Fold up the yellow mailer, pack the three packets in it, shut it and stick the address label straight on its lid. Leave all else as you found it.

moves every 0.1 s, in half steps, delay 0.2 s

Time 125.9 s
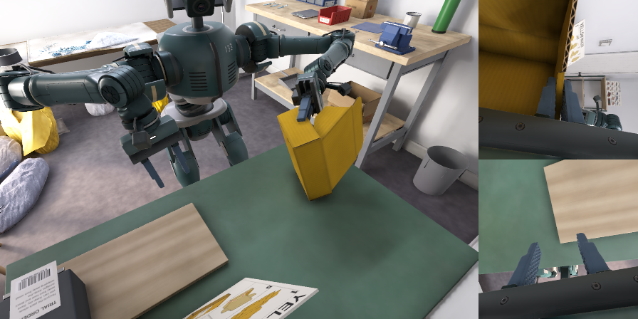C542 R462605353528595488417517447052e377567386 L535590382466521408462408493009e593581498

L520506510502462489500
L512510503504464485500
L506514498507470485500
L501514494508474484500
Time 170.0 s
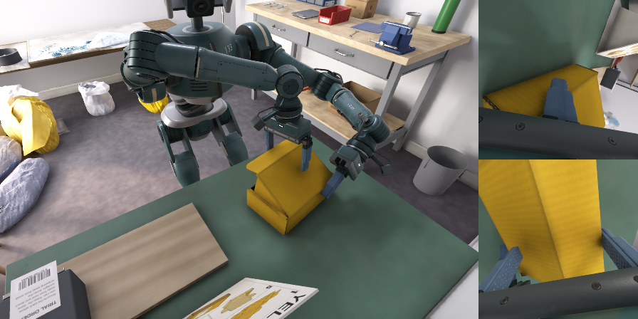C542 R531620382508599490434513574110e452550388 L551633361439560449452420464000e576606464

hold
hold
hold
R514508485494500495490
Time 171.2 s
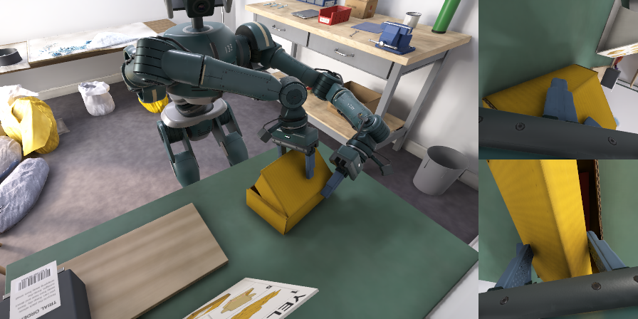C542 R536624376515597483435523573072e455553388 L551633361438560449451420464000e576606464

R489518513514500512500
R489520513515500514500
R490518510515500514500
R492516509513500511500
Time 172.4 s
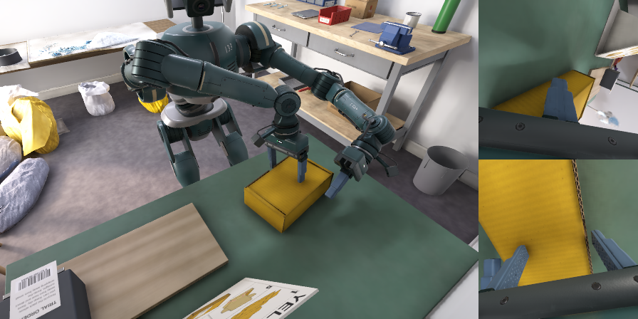C542 R531632381511599488434516574091e454553386 L554633359438560449452420464000e575604462

hold
R495508504 L500498500
R495500504e504494499 L500488500e500488500
R496486505e504480499 L500476500e500474500
R498468504e503466500 L500464500e500462500
R500454500e500458500 L500454500e500456500
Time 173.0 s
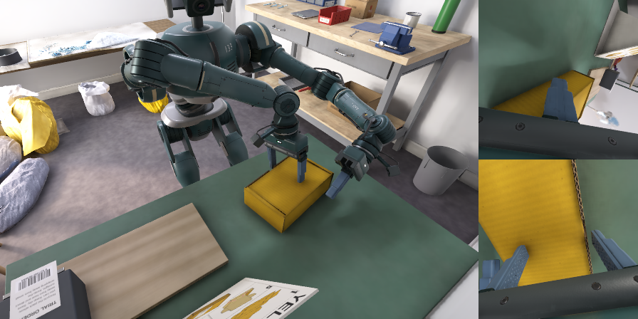C542 R531631382510599489434515574090e454553386 L554632359438560449451420464000e575603462

R500444500e498452501 L500446500e502450499
R500446500e498454501 L500448500e502452499
R500456500e500460500 L500458500e500460500
R500462500e500462500 L500462500e500462500
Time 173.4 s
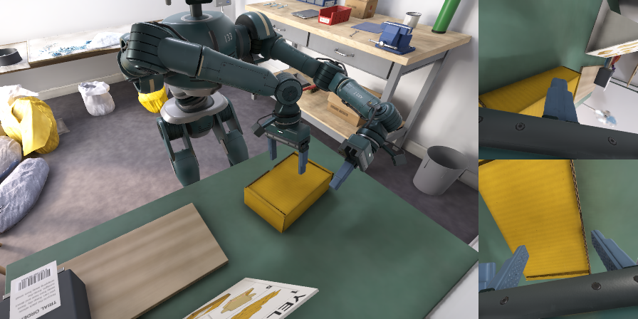C542 R531622382509599490434514574090e454544387 L554622359438560449451420464000e575594462

R500464500e500462500 L500464500e500462500
R500462500e500462500 L500460500e500462500
R500464500e500462500 L500462500e500462500
R500462500e500462500 L500462500e500462500
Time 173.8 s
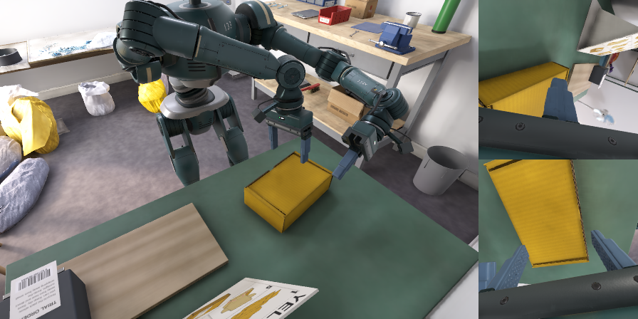C542 R531612382509599490434514574090e454533387 L554612359438560449451420464000e575583462

R500464500e502464499 L500466500e500464500
R500462500e500462500 L500462500e500462500
R500464500e500462500 L500464500e500462500
R500462500e500462500 L500462500e500462500
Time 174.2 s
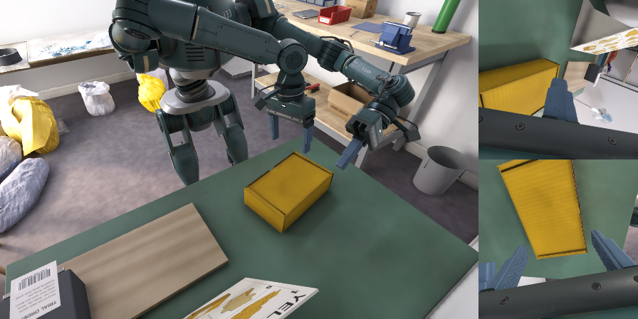C542 R531604382509599490434514574090e454525387 L554603359438560449451420464000e575575462

R500464500e502462499 L500464500e500462500
R500466500e502462499 L500466500e497462500
R500474500e503466498 L500474500e497466500
R500486500 L500486500
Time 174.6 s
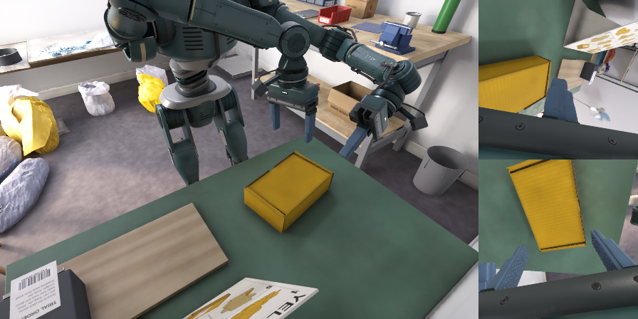C542 R531596382509599490434514574090e454519387 L554596359438560449451420464000e575569462

hold
hold
hold
hold
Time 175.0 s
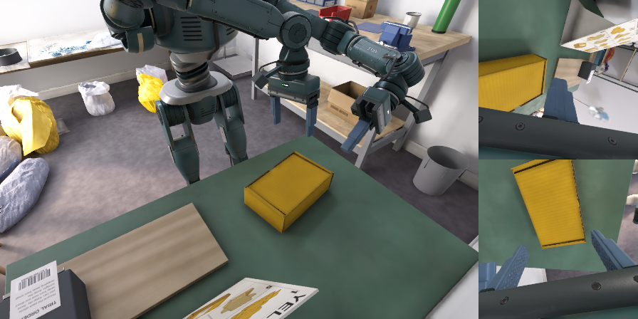C542 R531593382509599490434514574090e454514386 L554593359438560449451420464000e575564462

R500498500 L500498500
R500500500500502500500
R497502502504506499500
R494506505510512497500
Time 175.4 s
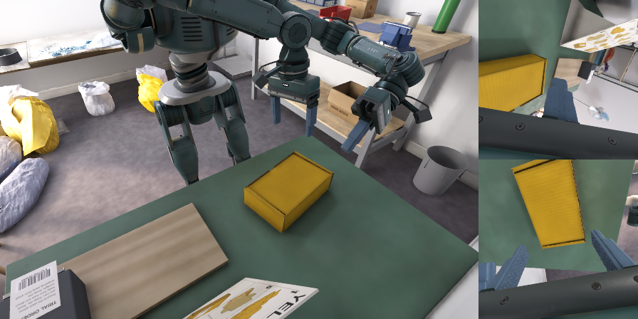C542 R531593382509599490434514574090e454514386 L554593359438560449451420464000e575564462

R488510507519522496500
R483514510529532496500
R481516514538542494500
R477516517545552494500e454524472
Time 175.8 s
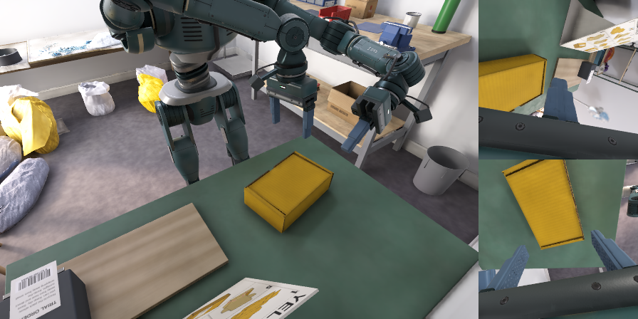C542 R529594383510599496442509581090e452516384 L554592359438560449451420464000e575564462

R475514516552560494500e447528469
R473508515560570498500
R474502509567576500500
R475496503574582503500
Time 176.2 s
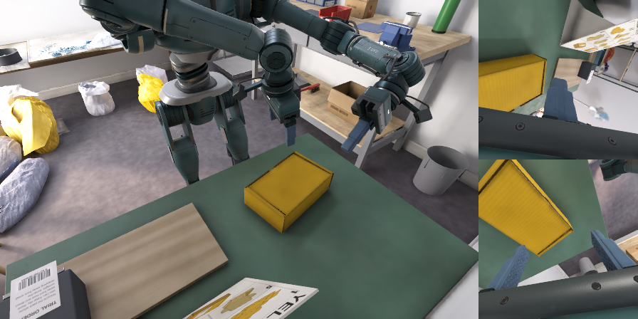C542 R525597386518595523475481595090e443521378 L554592359438560449451420464000e575564462

R472490493582588507500
R469484478588592512500
R466480461595592514500
R460478442601594515500
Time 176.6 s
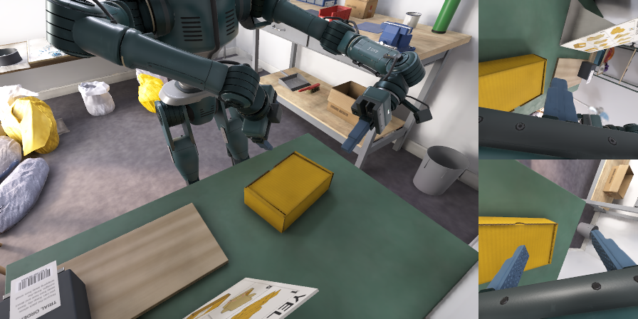C542 R518596386545570555538429560090e421535371 L554593359438560449451420464000e575564462

R449480424606594516500
R435484409612592514500
R418490396616588512500
R401498386616584506500
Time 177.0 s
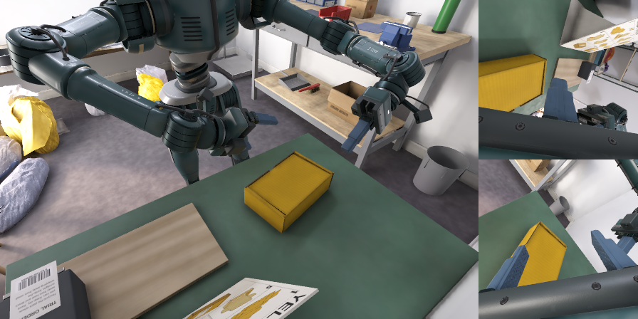C542 R510592375575539554558422475090e404544372 L554593359438560449452420464000e575564462

R383506382616582502500
R366516383615580497500
R350522392612576490500
R338526401604574483500
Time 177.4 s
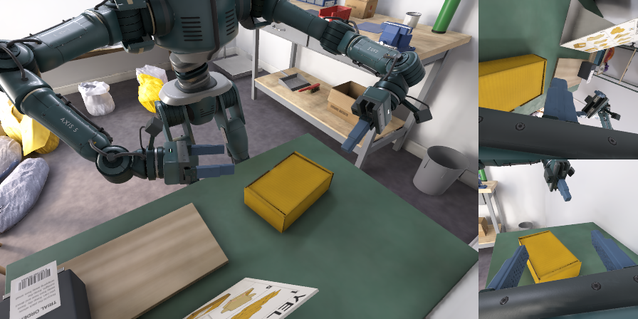C542 R489592351598511516518485403090e381551381 L554593359438560449452420464000e575564462

R330528414595572477500
R329528433587568473500
R330526449577564470500
R335522462567560470500
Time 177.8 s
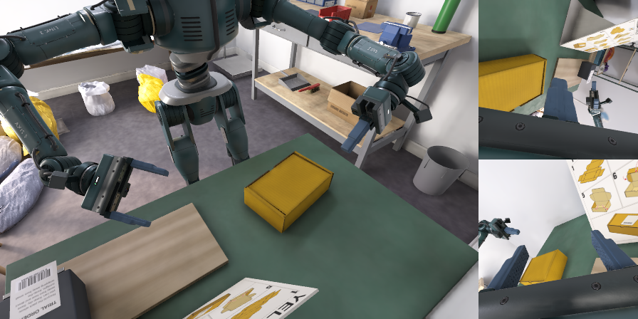C542 R455597329594507466469560426090e363551395 L554592359438560449451420464000e575564462

R348518476557554470500
R362512488549548472500
R378508496540544473500
R398506500531538477500
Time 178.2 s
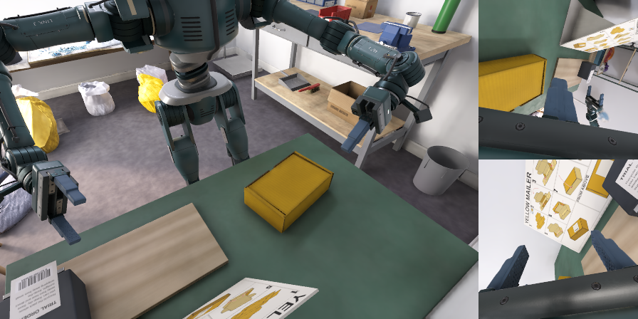C542 R420602321573515434465592483090e352546409 L554592359438560449451420464000e575564462

R420504502523530481500
R440502502517522485500
R461502501510514490500
R483500500
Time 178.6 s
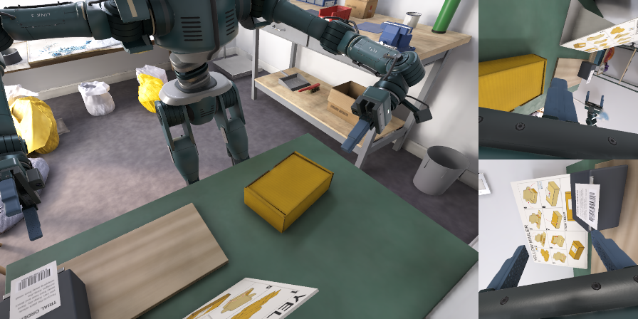C542 R397604320555522420482597515090e348542418 L554592359438560449451420464000e575564462

R496500501500502500500
hold
hold
hold
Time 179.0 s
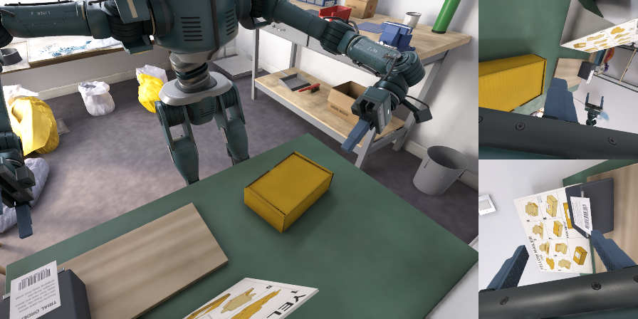C542 R391604321551524417488597521090e347541420 L554592359438560449451420464000e575564462

R508532487492498496460
R514564475486498491460
R519578466482498489460
R518572467483498490460
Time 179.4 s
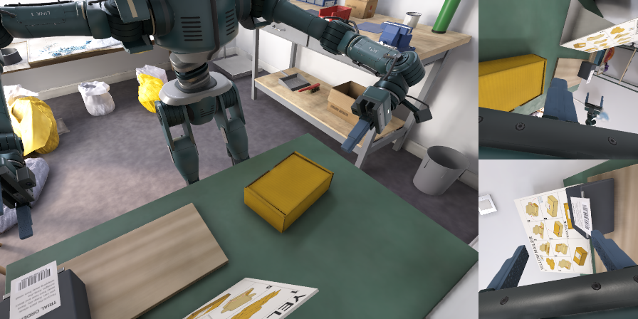C542 R392606320551522417489598518089e348542418 L554592359438560449451420465000e575564462

R520550470487500492460
R522528469491500494460
R522516466495500496500
R521510467496502498460
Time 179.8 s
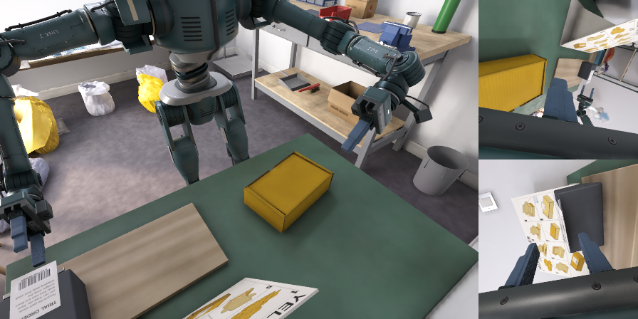C542 R396621313554508416496600506053e359553400 L554593359438560449451420464000e575564462

R513504478499502498465
hold
hold
hold
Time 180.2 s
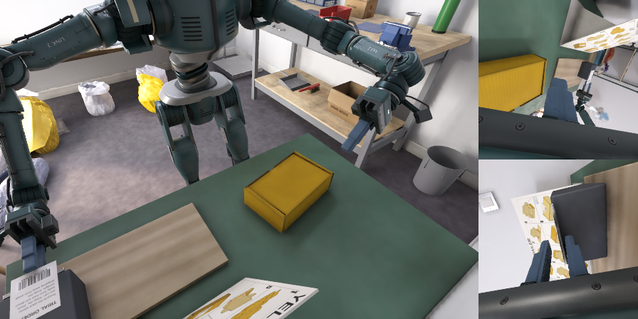C542 R400623307554504416498600503017e365558394 L554593359438560449451420464000e575564462

R500500500
R500496500
R498474504504500502500
R499452508506500505500
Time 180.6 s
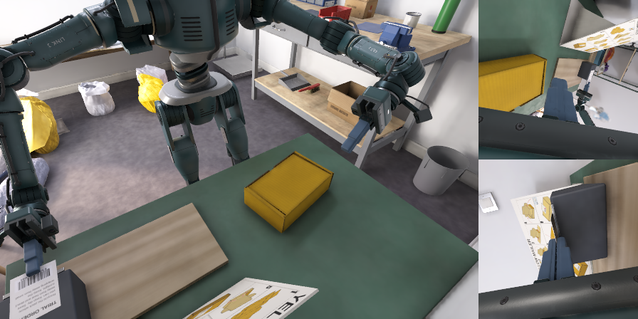C542 R400623307553504416498600503000e364558395 L554592359438560449451420464000e575564462

R516448518508498507500
R545458524506498505500
R582476534505496504500
R611490542
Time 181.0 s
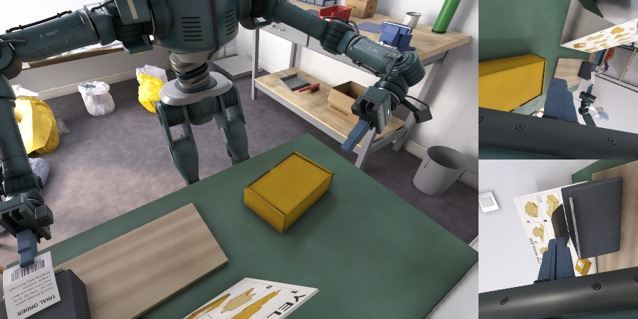C542 R401616308553509416495600507000e358552400 L554592359438560449451420464000e575564462

R626496549503494500500
R627498551503494500500
R626496549500494500500
R624498550500494500500 L497500500502500499500
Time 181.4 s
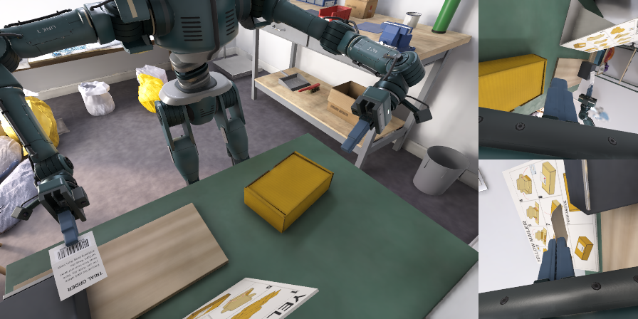C542 R423612317556512418493599510000e357551401 L554592359438560449451420464000e575564462

R624498550501494502500 L486504498510498490500
R624498553501494502500e552520452 L473508497520496480500
R620498555501494502500 L465508496525496474500
R617500558501496502500 L466508498525496474500
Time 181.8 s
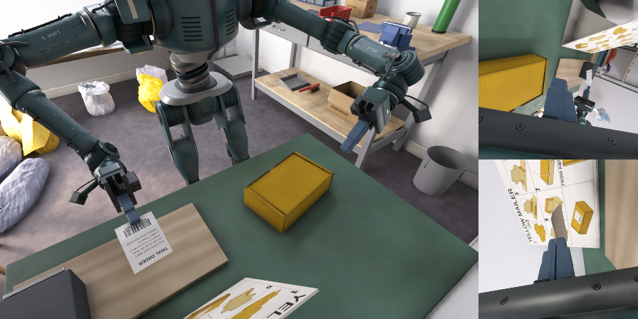C542 R450611328559513420492599511000e364555394 L553593359440563451449423462000e575563461

R608504562502496503500 L466508498525496474500
R602504564502496503500 L469510498525494474500
R596504566501496502500e578530465 L469512498525494474500
R593508568503496500500e586530469 L470514500525496474500
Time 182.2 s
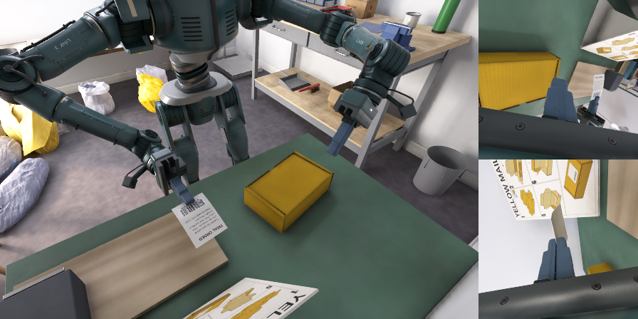C542 R475612341562515423490599512000e378561384 L546595358456582463437442447000e571556455

R591508572504494502500e587530476 L470518500524496475500
R589510574e590536484 L471524504524496475500
R589510574502496503500e593540491 L473536510525498477500
R589508574504496502500e596540499 L475544513524500475500
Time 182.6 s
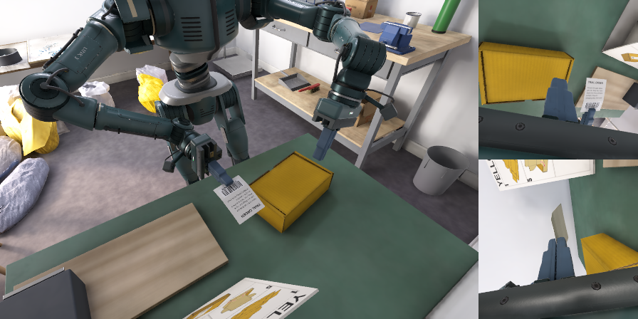C542 R495613356564518425488598513000e396568377 L539598358475594477430466437000e562549446

R590508575504494502500e596536506 L479550515524500475500
R584508570e594532513 L482550516521500477500
R552504544 L488534511512500486500
R517502517
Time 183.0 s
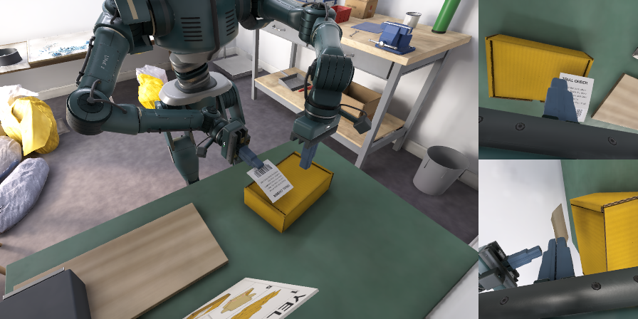C542 R515615372566521428486598515000e417577377 L534607361494600495427492432000e549549439

R500500500500498500500
hold
hold
R506516501 L503522500501500502530
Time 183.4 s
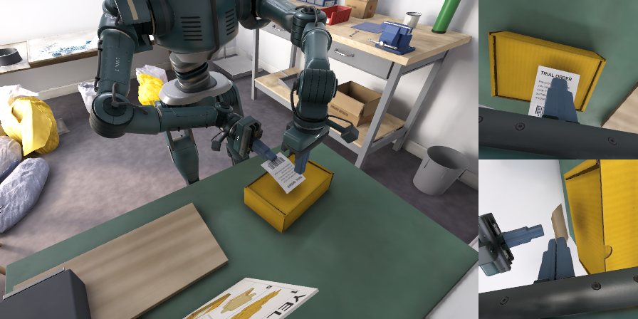C542 R521615378567521428486598515000e425579378 L533611363500600500427500432000e545550437

R510532500 L504546499
R510536500501498502500 L504556499
R504530499 L504550502
R503524500 L504530502
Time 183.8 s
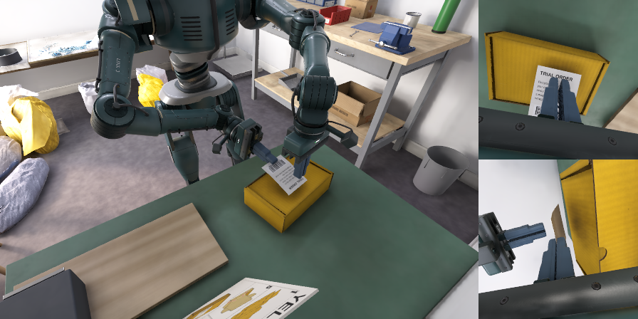C542 R522619378567521429486598515000e425581379 L533616362499600500427500432008e544553437

R503522500 L500514500
R502514499 L499520498
L500538500
L501538502
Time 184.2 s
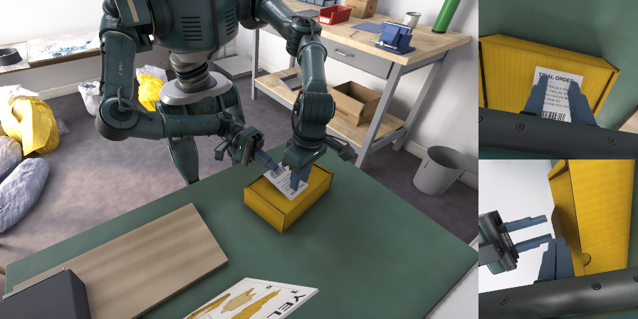C542 R523624378567521429485598515000e426584381 L534623363499600500427500432030e543557437

R499500498500500500512 L500524500
L500512500
hold
L500512500500500500500
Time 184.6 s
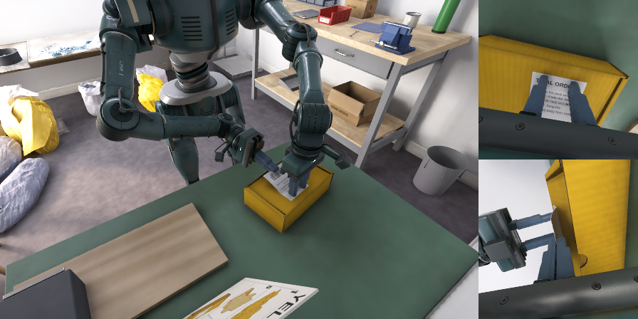C542 R523625378567521429485598515004e426584381 L533628363499600500427500432030e540560436

R498500501
R489500513e499498498
R479502523e494502499
R475500526e488506501
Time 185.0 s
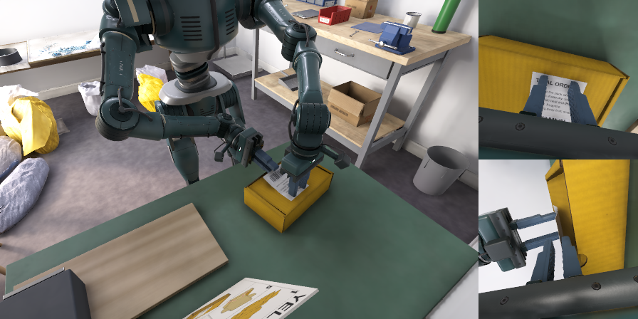C542 R523625378567521429485598515012e426584381 L533628363501600500427500432030e540560436

R469500523e481506501 L498508501
R453492507e461492494 L492490509
R433484487500500500540e439478488 L481472519
R430474469499500498540e427464485 L473474527
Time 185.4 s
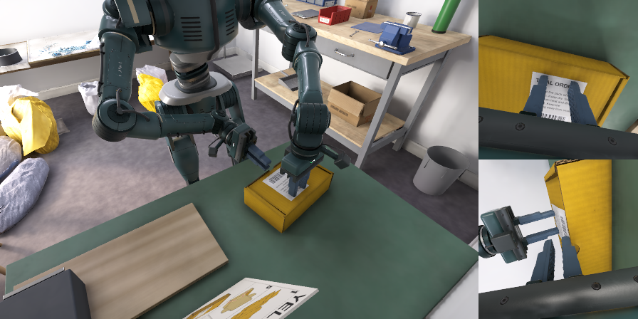C542 R516624383567522429485598515012e421584380 L533628363501600500427500432030e542559437

R438466456499500498540e425454486 L468496531
R443464450500500500535e423450490 L481524521
R444462447e422448495 L493536508
R442462448e422448503 L498526501
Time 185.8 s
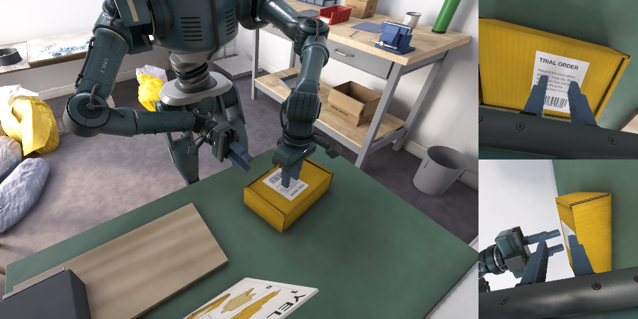C542 R504619377567521429485598515034e409578378 L528625368500600500427500432030e549558440

R447464452 L498506501
R467480469 L492480509501500502500
L481456519
L475470526
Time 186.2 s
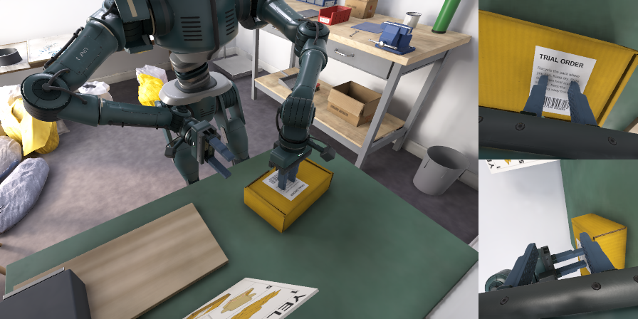C542 R490611366567521429485598515060e390566379 L527629369500600500427500432030e551559441

L471508531
L480534520
L493540508
L498528501
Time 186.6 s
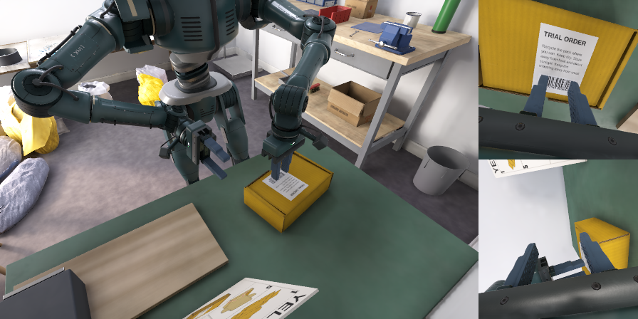C542 R490611365568521429485598515060e390566379 L523625374500600500427500432030e554557442

L502504499
L505476494
L512442489501500502530
R500498500 L519422486
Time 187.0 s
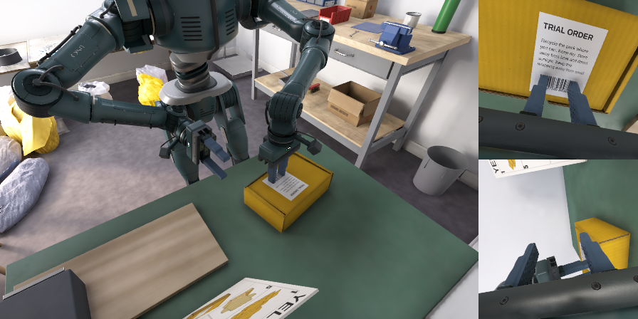C542 R490611365567521429485598515060e390566379 L522629375500600500427500432030e554559442

L527424485
L541434482
L553444481
L560446480
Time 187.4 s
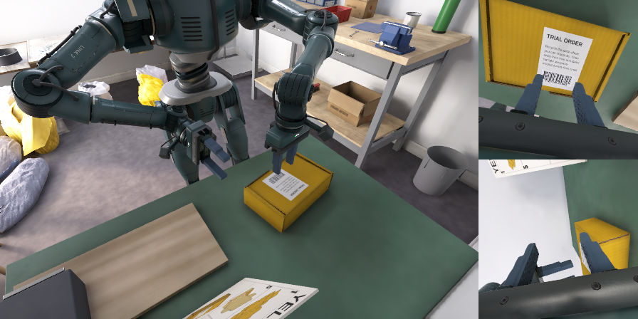C542 R490610365567521429485598515060e390566379 L526615372500600500427500432048e555552442

L557452483
L534470489
L511490494499500498500
hold
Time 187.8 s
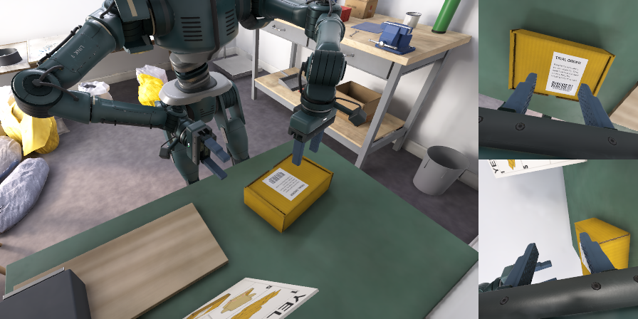C542 R490610365567521429485598515060e390566379 L539603368499600501427500432060e555546442

hold
L488486521
L475472543
L470464554
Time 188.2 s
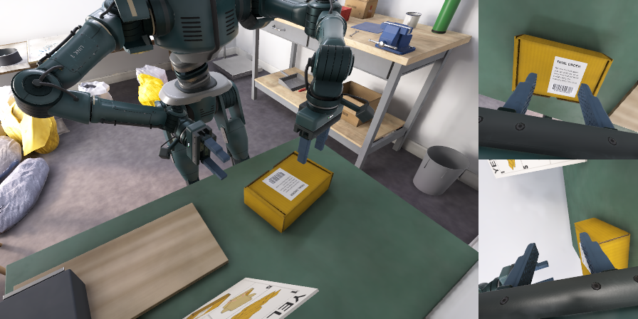C542 R490611365567521429485598515060e390566379 L539602368500600500427500432060e557545443

L470464554
L471464551501500502500
L473468547
L483480530
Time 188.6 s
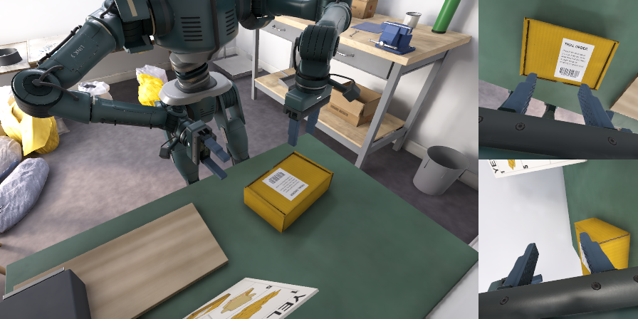C542 R490610365568521429485598515060e390566379 L534595378500600500427500432060e564542448

L494494512
hold
hold
hold
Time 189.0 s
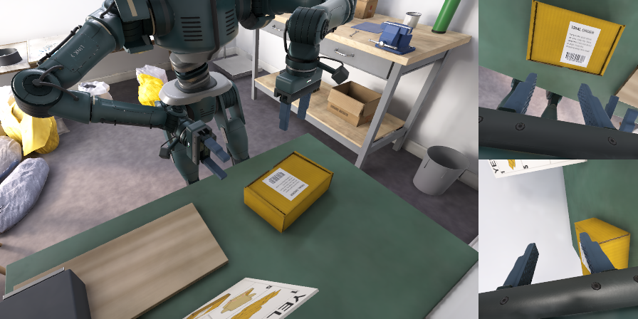C542 R490610365567521429485598515060e390566379 L530591385500600500427500432060e567540451

hold
hold
hold
hold
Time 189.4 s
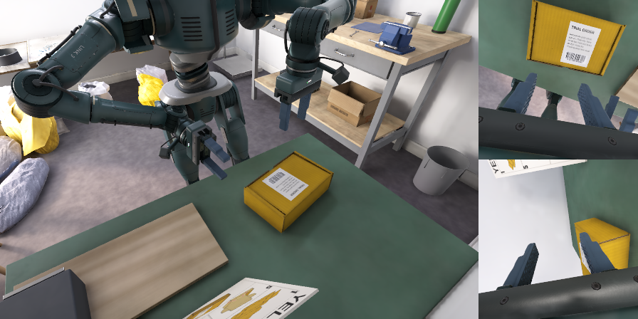C542 R490611365567521429485598515060e390566379 L530591385500600500427500432060e567540451

hold
hold
hold
hold
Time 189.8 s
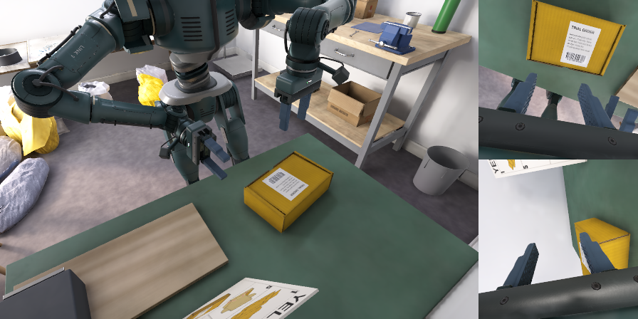C542 R490611365567521429485598515060e390566379 L530591385500600500427500432060e567540451

done
